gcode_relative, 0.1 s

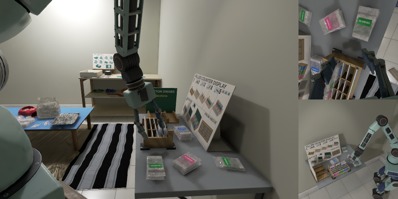R 481 30 121, 27 -23 -94, -89 30 -33, 72. Base. Camera 43 -283 400, 76 58 -28, 61 -79 3

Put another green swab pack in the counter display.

G91 G1 X-17.3 Y-16.1 Z-8.9 A4.2 B2.1 C-6.3 S72.5
